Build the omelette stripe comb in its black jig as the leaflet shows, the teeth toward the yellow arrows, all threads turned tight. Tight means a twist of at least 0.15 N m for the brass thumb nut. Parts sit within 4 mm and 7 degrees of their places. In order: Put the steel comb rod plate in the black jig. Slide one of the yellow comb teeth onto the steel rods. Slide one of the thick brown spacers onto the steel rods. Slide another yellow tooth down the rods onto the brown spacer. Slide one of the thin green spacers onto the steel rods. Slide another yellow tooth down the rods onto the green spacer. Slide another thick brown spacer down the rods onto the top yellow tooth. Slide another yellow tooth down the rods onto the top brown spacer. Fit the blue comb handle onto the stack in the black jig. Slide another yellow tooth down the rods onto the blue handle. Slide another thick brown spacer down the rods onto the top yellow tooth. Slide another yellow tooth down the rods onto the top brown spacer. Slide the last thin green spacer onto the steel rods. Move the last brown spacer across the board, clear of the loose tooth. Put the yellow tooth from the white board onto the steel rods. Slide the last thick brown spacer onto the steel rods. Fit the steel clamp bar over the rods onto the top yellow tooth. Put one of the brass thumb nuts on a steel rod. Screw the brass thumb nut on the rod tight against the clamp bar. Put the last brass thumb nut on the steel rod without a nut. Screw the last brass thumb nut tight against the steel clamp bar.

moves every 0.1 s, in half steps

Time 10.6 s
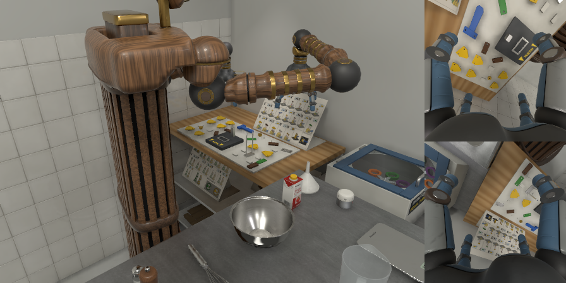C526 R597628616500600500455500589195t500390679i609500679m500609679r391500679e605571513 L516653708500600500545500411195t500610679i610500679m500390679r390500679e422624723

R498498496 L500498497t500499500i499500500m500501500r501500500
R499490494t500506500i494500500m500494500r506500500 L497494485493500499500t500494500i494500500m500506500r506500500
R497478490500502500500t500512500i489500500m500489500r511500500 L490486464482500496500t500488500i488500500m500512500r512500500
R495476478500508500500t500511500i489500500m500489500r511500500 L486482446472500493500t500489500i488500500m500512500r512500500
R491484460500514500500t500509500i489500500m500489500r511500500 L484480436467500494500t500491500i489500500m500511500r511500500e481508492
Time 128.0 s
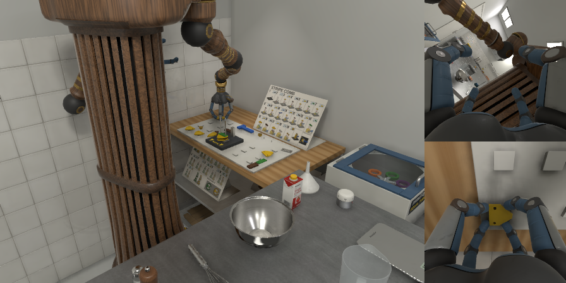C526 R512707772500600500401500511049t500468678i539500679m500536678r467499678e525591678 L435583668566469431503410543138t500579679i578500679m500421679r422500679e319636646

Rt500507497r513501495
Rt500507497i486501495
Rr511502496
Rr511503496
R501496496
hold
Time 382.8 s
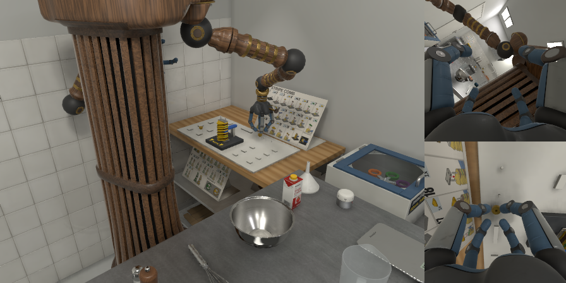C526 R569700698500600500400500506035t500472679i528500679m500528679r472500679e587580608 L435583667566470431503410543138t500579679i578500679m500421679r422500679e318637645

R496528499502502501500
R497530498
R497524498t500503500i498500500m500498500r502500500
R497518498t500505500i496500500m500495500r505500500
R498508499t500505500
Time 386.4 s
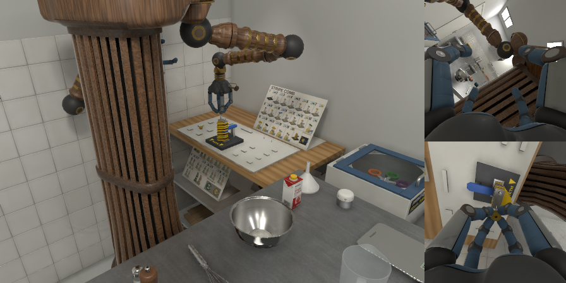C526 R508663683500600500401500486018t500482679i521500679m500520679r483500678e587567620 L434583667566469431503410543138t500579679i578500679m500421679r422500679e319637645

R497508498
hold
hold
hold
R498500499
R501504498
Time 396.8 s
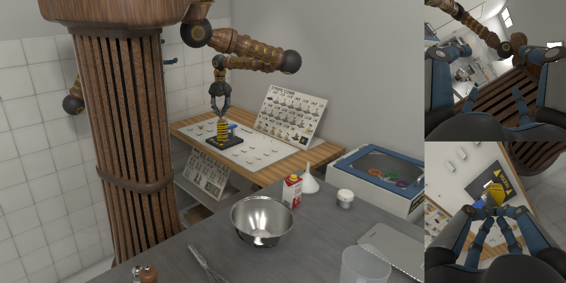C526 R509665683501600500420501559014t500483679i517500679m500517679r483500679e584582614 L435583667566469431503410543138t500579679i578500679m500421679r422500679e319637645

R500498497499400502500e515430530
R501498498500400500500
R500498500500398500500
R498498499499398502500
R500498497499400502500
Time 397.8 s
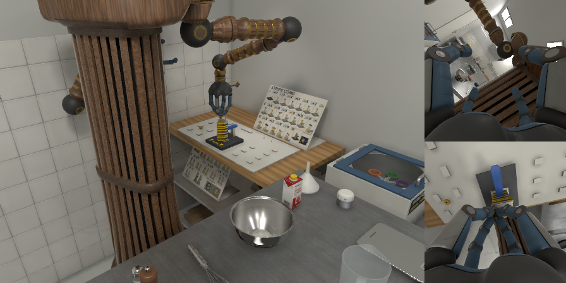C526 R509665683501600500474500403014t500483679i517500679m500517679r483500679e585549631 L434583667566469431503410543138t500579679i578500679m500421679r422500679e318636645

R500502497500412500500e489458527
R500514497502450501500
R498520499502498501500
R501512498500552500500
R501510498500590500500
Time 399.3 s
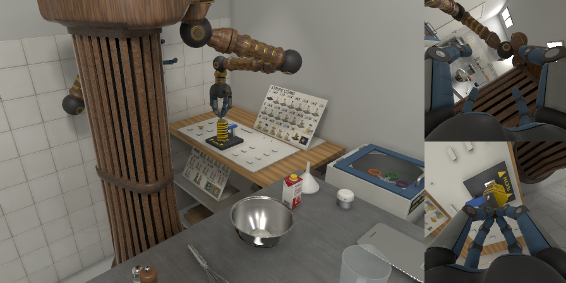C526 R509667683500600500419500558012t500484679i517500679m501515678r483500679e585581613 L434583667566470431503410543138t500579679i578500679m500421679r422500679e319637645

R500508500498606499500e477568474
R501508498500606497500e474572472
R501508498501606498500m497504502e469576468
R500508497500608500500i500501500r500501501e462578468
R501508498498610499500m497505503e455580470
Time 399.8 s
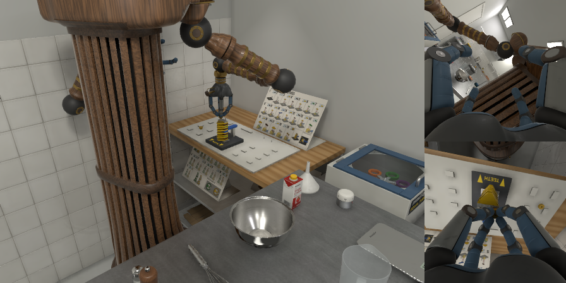C526 R509667683499600500505500600012t500484679i516501679m500515678r483500679e577600604 L434583667566470431503410543138t500579679i578500679m500421679r422500679e319637646

R501508498500612497500e450580473
R500508497501612498500e445580472
R500508497500610500500m497505503e438580472
R501508498498610499500i501500500r500501500e430578476
R501508498498612499500e423576478
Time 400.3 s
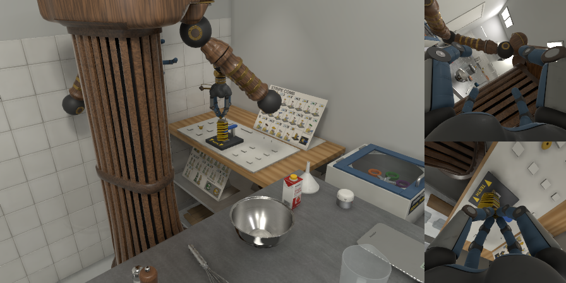C526 R509667683500600500589500546016t500484679i517500679m498519681r484501679e562622597 L434583667566470431503410543138t500579679i578500679m500421679r422500679e319637645

R498508499501608498500e421572481
R498506499501602498500m500501499e427562486
R500506500500598497500m501500499e454536494
R501506498500596497500m502498499r499499501e483512499
R501506498501592498500t500499500i500499500m502497499r499498501e497502498
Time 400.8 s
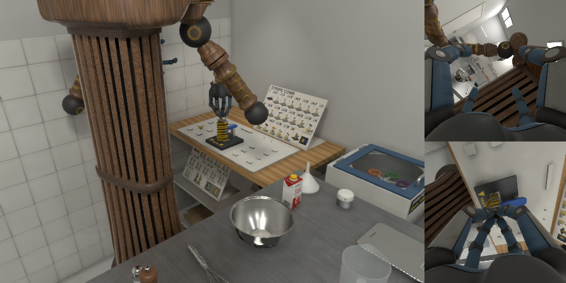C526 R509667683500600500589500455016t500484679i517501679m498520681r484502679e547634594 L434583667565470431503410543138t500579679i578500679m500421679r422500679e319637646

R501506498500562500500m502496499e500502497
R501506498500524500500i499499500m502496498r498497501
Rm502496498
hold
Rm502496498
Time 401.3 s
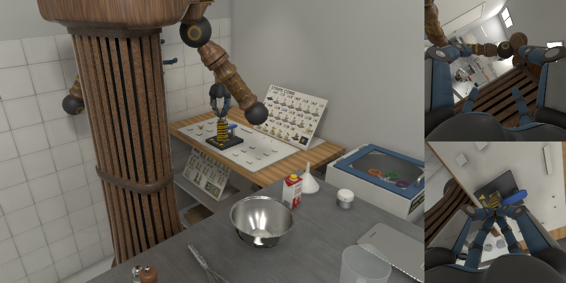C526 R509667683500600500580500440015t500483679i517500679m500518679r484500679e547634594 L434583667566470431503410543138t500579679i578500679m500421679r422500679e319637645

Rt500498500i501500500m501498498r496498501
R501496498i502500500m501499498e512490504
R500484497500496500500t500500501i500501500m501498498r498498501e530478511
R500486497500460500500t500502499i496500498m500497499r504500498e552458515
R500492497500418500500t500507497i490500495m499492497r511501495e570438517
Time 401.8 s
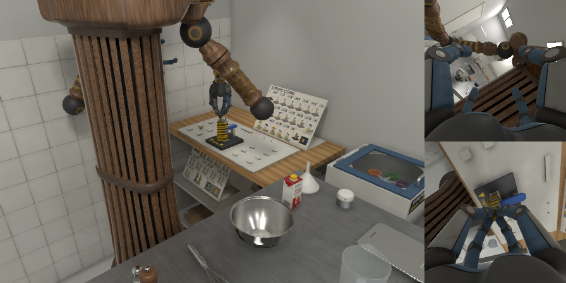C526 R509665683501600500591499459012t500483679i515500678m501515677r483499679e554629596 L435583668566469431503410543138t500579679i578500679m500421679r422500679e319637645

R501496498500396500500t500501500i500500501m499501502r502502500e575426518
R500498497499392502500i503500502
R500498497499392502500e565424521
R500498497500392503500
R501498498500392503500m500501500r499500500
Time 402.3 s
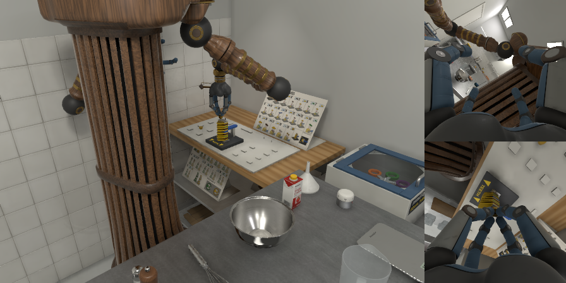C526 R509665683501600500582499558013t500484679i516500679m500516679r484500679e572609602 L435583667566469431503410543138t500579679i578500679m500421679r422500679e318637645

R501498498499392502500e546422529
R500498497499394502500
R498498499499396502500
R498498499499398502500e529432528
R500498497500398500500
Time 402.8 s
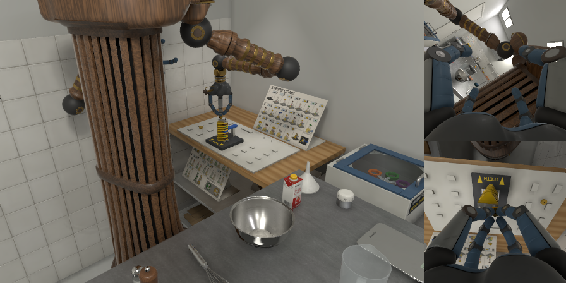C526 R509665683501600500494500600013t500483679i517500679m500516679r483500679e582589611 L435583667566469431503410543138t500579679i578500679m500421679r422500679e318637645

R500498497502398501500e522430527
R500498497499398502500
R501498498499398502500
R500498500499398502500
R498498499500398500500e505438532
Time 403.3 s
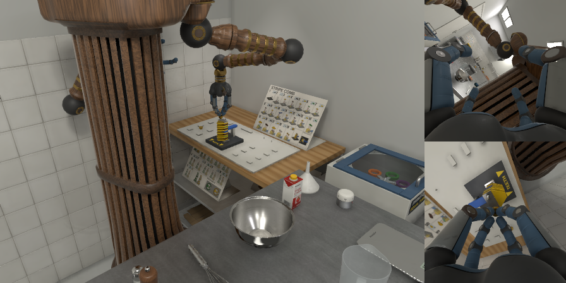C526 R509665683500600500413500550013t500483679i517500679m500516679r483500679e586571619 L435583667566469431503410543138t500579679i578500679m500421679r422500679e319637645

R498498499500398500500
R498500496500398500500
R500498497500400500500e498440532
R498498499499402502500
R498498499499402502500
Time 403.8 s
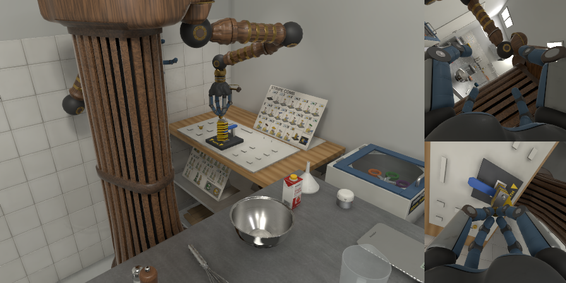C526 R509665683500600500410500457013t500483679i517500679m500516679r483500679e586554628 L435583667566469431503410543138t500579679i578500679m500421679r422500679e318637645

R500498497500402500500
R500498497500402500500e489448530
R500498497500402500500
R500498497500402500500
R498498499500404500500
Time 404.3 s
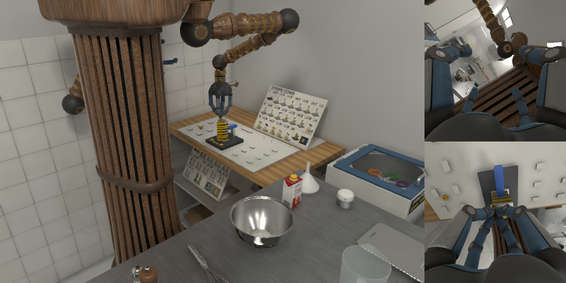C526 R509665683501600500474500404013t500483679i517500679m500516679r483500679e583540636 L434583667566469431503410543138t500579679i578500679m500421679r422500679e318636645

R501506498500430500500e486468524
R500518497500470500500
R500518497500520500500
R501510498500570500500
R501510498502598501500
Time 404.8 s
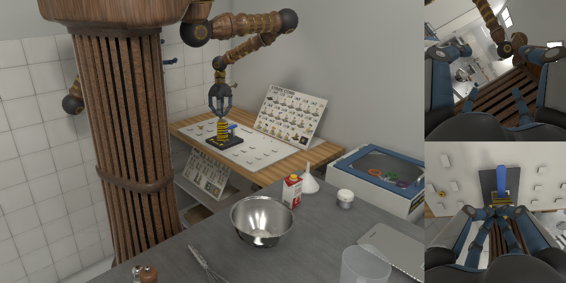C526 R509667683501600500481500402012t500483679i517499679m501516678r484500678e583541637 L434583667565470431503410543138t500579679i578500679m500421679r422500679e318636645

R501510498502606501500
R501508498500606500500m498502502e513558467
R501508498501606498500i499502500m497502502r498500502
R500510500501606498500
R500510500501606498500m497503502
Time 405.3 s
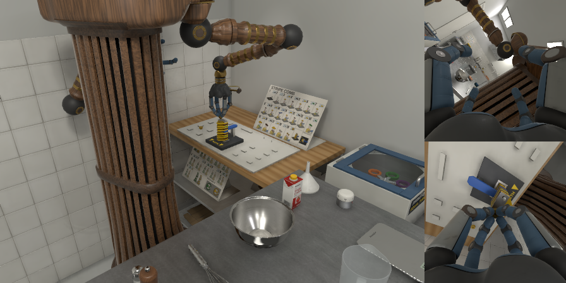C526 R509667683500600500404500471012t500483679i517499679m501515678r485500678e586556627 L434583667566470431503410543138t500579679i578500679m500421679r422500679e319637645

R501510498500606500500t500500499i499502499e499568469
R501510498500606500500r497500501e498562470
R501510498500604497500m496503502e495568471
R500510497498604499500m496504502e492570468
R500508497500606500500t500500501r497501502
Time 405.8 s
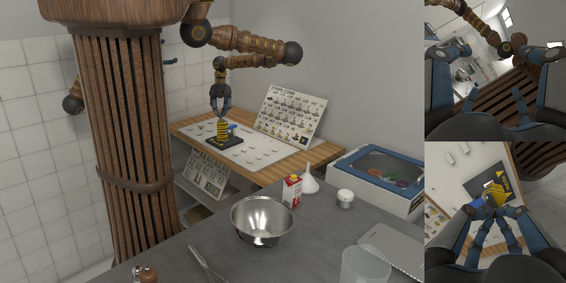C526 R509667683500600500423500564012t500483678i516500678m501515678r484499678e586573618 L434583667566470431503410543138t500579679i578500679m500421679r422500679e319637645

R501508498501606498500
R501508498500606497500i500501500m497505503r497502502
R501508498498606499500e477574471
R498508499500606500500m502499499r496501502e474572469
R498508499501608498500m502497498e468576467
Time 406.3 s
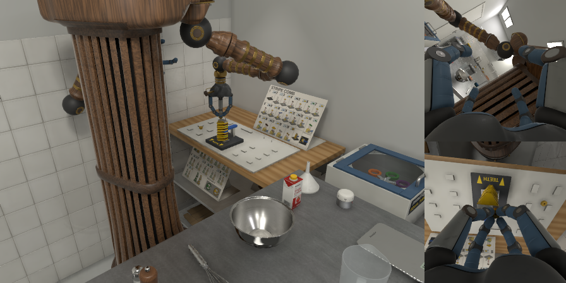C526 R509667683500600500512500599016t500484679i517500679m498519680r484501678e581592608 L434583667566470431503410543138t500579679i578500679m500421679r422500679e319637645

R498508499500610500500m502497498r495500503e462580468
R500508500500610500500e458580467
R500508500501610498500e449582468
R500508497501610498500e444582468
R500508497500612500500e437580471
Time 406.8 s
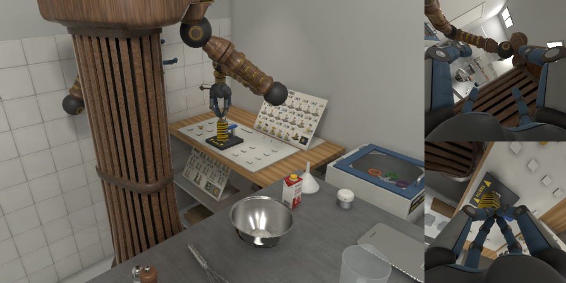C526 R509667683500600500592500540014t500483679i517500678m500517679r484501678e569614600 L434583667566470431503410543138t500579679i578500679m500421679r422500679e319637645

R500508500500612500500e431578474
R500508500501610498500i499502501r495499503e425576476
R500508497501606498500t500500499e422572479
R498508499501600498500r494499503e427560483
R500508500500576497500r495498503e453536491
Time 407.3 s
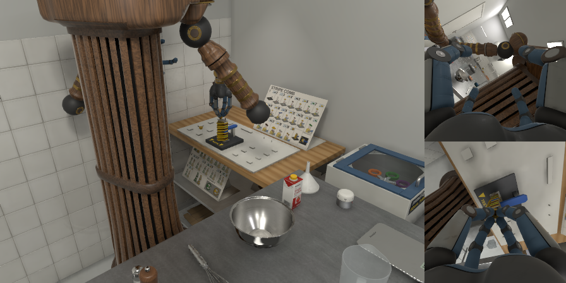C526 R509667683499600500585501447014t500483678i516502679m500517679r483502679e549633594 L434583667565470431503410543138t500579679i578500679m500421679r422500679e319637646

R501508498500538497500i501500500r495498503e482512496
Rt500500501r495497503
Ri501499500
hold
Ri501499500
R498502499t500498500i503499500m500502500r492497503e507496501
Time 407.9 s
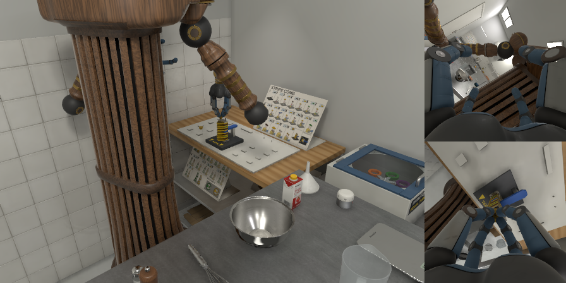C526 R509667683500600500580500440014t500483679i516501679m500517679r484501679e547634594 L434583667566470431503410543138t500579679i578500679m500421679r422500679e319637645

R498490499i504499500e521486506
R501486498500476500500t500500499i500499500m501500500r495497502e543468511
R501490498500432500500t500501500i499500500m500499500r503501499e566446514
R501496496500402500500i498500500r506502498e574432515
R501498496502392501500t500501500m500499500
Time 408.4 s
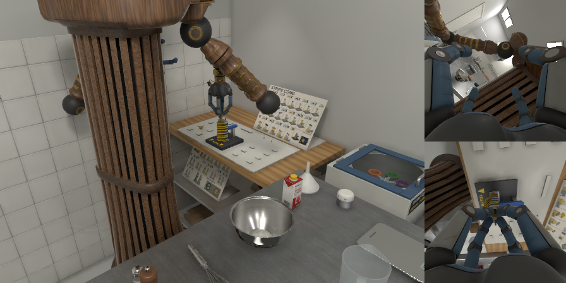C526 R509666683501600500598499480015t500483679i517500679m500517679r480499681e560623598 L434583667566469431503410543138t500579679i578500679m500421679r422500679e319637645

R500498497500392503500e568424520
R500498497499392502500
R498498499499392502500r501500499
R498498499499392502500e547422527
R500498497499394502500
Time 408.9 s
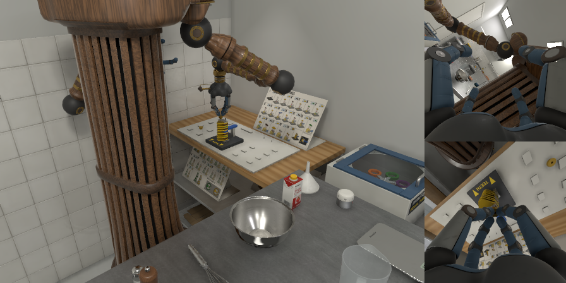C526 R509666683501600500558499581014t500483679i517500679m500517679r483500679e576602605 L435583667566469431503410543138t500579679i578500679m500421679r422500679e319637645

R501498498499396502500
R498498499500398503500e532428528
R500498497500398503500
R500498497499398502500
R498498499500398500500
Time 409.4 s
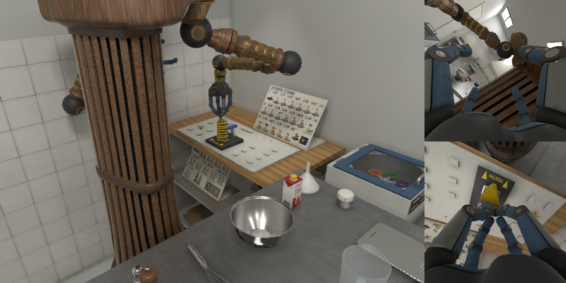C526 R509666683501600500464500593014t500483679i517500679m500517679r483500679e584583613 L435583667566470431503410543138t500579679i578500679m500421679r422500679e319637645

R500498500500398500500e514434531
R500498497500398500500
R500498497499398502500
R500498497499396502500e504436534
R500498497500398500500
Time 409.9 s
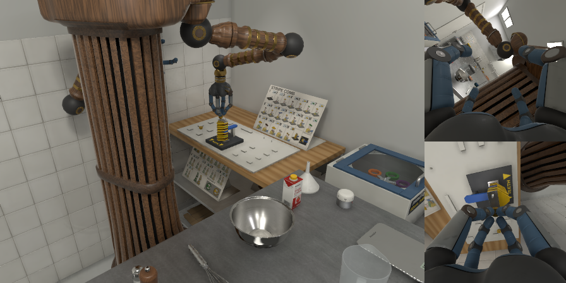C526 R509666683500600500405500530014t500483679i517500679m500517679r483500679e587565622 L435583667566470431503410543138t500579679i578500679m500421679r422500679e318637645

R498498499500400500500
R498498499500402500500e495444532
R500498500500402500500
R500498497500402500500
R500498497500402500500
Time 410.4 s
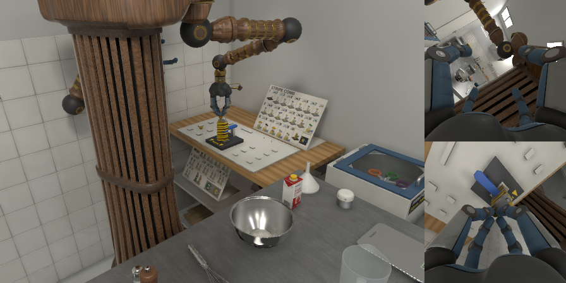C526 R509666683501600500421501439014t500483679i517500679m500517679r483500679e586550630 L434583667566469431503410543138t500579679i578500679m500421679r422500679e318637645

R500498497499402502500e488448531
R500498497499402502500
R498498499500402500500
R498502499500416500500
R498514499500452500500e492490517
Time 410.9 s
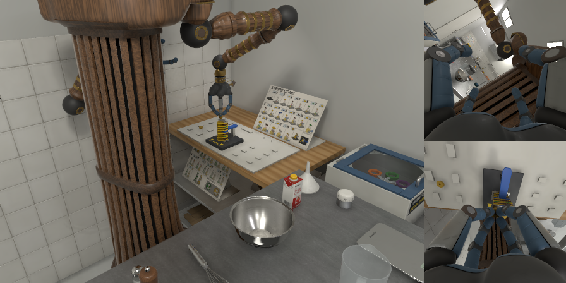C526 R509666683501600500503500400014t500483679i517500679m500517679r483500679e582537638 L434583667565469431503410543138t500579679i578500679m500421679r422500679e319637645

R501520496500500500500e499512504
R500512497502552501500e508532486
R501508498502590501500
R501508498500604500500
R500508500500606500500
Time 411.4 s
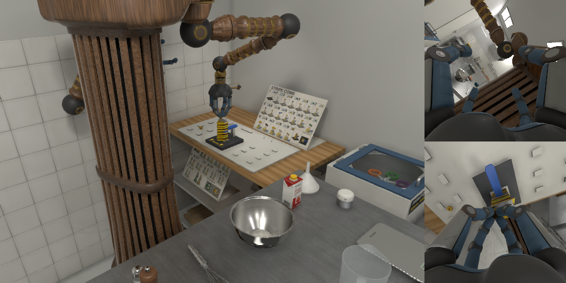C526 R509668683500600499443500418013t500483679i517499679m501516678r484499678e584546634 L434583667566470431503410543138t500579679i578500679m500421679r422500679e318636645

R500508500501606498500m498502502r499501501
R501508498501606498500i499501500e508562468
R501508498501606498500m497502502e505562468
R501508498501606498500e503564467
R500508500501604498500r499501501
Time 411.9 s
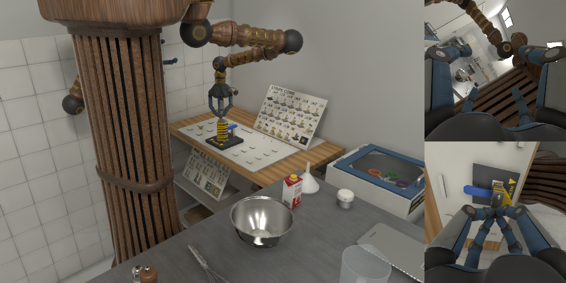C526 R509668683500600500400500503013t500483679i517499679m501515678r484500679e587561624 L434583667566470431503410543138t500579679i578500679m500421679r422500679e319637645

R501508498500604500500i500502500m497503502
R501508498500606500500
R501508498500606497500e491568470
R501508498500606497500t500501500m496504502e485568473
R500508500501606498500m496504503r499502501e482572468
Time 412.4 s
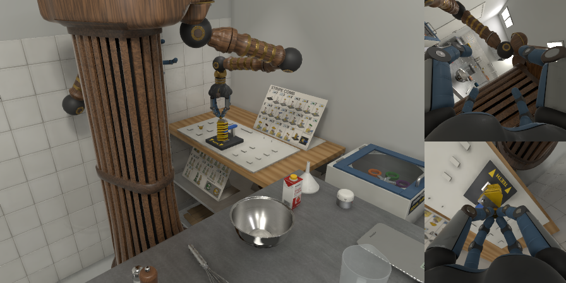C526 R509668683500600500447500585012t500483679i517501679m501515678r484499679e585579615 L434583667566470431503410543138t500579679i578500679m500421679r422500679e319637645

R501508498500606500500e478574467
R501508498500606500500e474574469
R501508498498606499500i500499500r499502500e468576470
R500508497498608499500m496505503e464578469
R501508498501610498500e459580468
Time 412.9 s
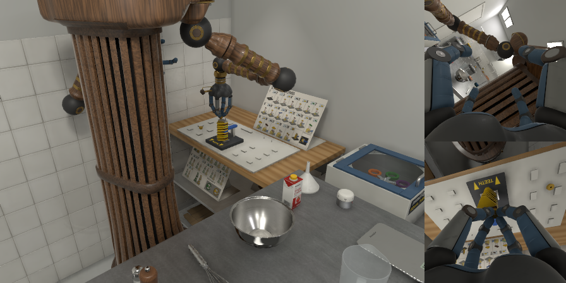C526 R509667683500600500544500590012t500484679i517500679m500515679r483500679e578599605 L434583667566470431503410543138t500579679i578500679m500421679r422500679e319637645

R501508498501612498500e454580469
R501508498498612499500m496506503e447580471
R500508497498610499500e440580473
R501508496500610500500r501502500e433580472
R501508496500612500500m497507503e427578473
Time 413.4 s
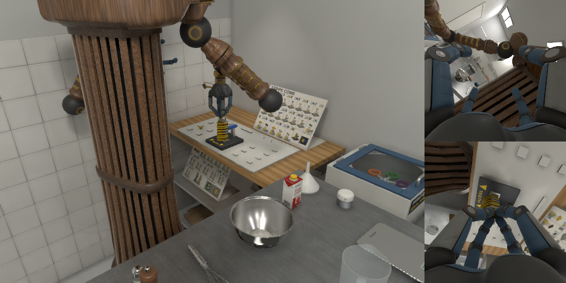C526 R509667683500600500600500507012t500484679i517500679m500515679r482500679e563620597 L434583667566470431503410543138t500579679i578500679m500421679r422500679e319637645

R500508497498608499500e422574479
R500508497498602499500e421566484
R500508497501590498500e440548489
R500508497501554498500t500499500m497507503r502501499e472522493
Rr502500499
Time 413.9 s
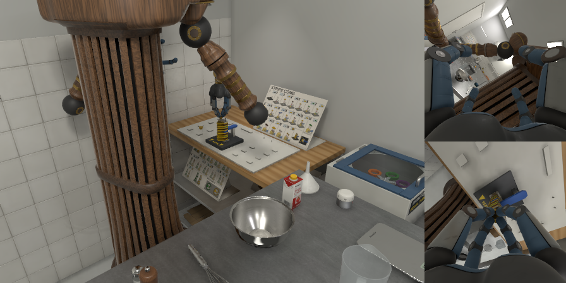C526 R509668683500600500580500440013t500484679i517500679m500517679r483501679e547635594 L434583667565470431503410543138t500579679i578500679m500421679r422500679e319637646

hold
hold
R500496497t500498500i502500500m497508503r500500499e512490504
R500486497500494500500t500501500i500499500m497507503r502500499e530476511
R502488497500458500500t500501500i499500500m500501500r501499500e553458514
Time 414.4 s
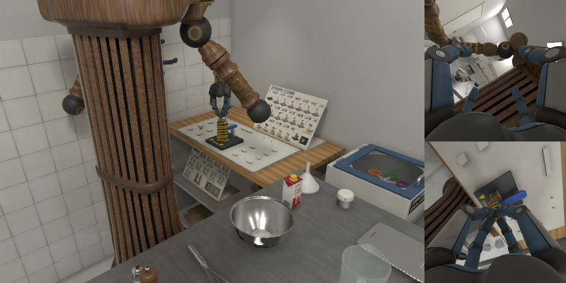C526 R509666683501600500584499445020t500483679i517500679m497523681r484501678e550632595 L434583667566469431503410543138t500579679i578500679m500421679r422500679e319637645

R502494497500420500500t500501500i499500500m502495498r500499500e569440516
R500496497499402502500m503494498r499499501
R500496497499398502500e566430519
R500498497500398503500
R500498497500398503500e555426520
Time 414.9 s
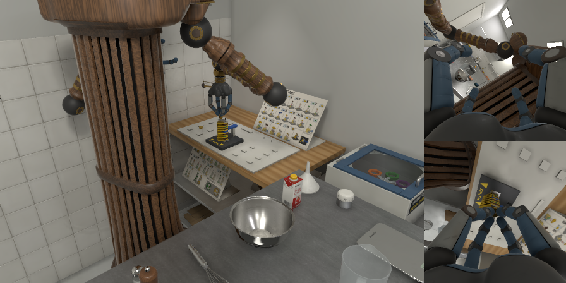C526 R509666683501600500597499526014t500483679i516500679m500517679r483500679e568614600 L435583667566469431503410543138t500579679i578500679m500421679r422500679e319637645

R500498497499400502500
R501498498500400500500
R498498499499400502500e540430527
R500498500499400502500
R500498500500398503500e532428528
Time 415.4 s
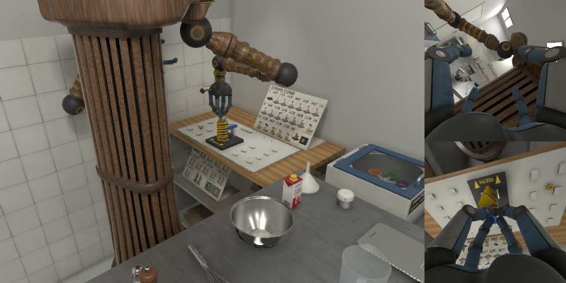C526 R509666683501600500523500597014t500483679i516500679m500517679r483500679e580594608 L435583667566469431503410543138t500579679i578500679m500421679r422500679e318637645

R500498497499398502500
R500498497500400500500
R500498497500400500500e519432528
R500498497499400502500
R498498499499398502500
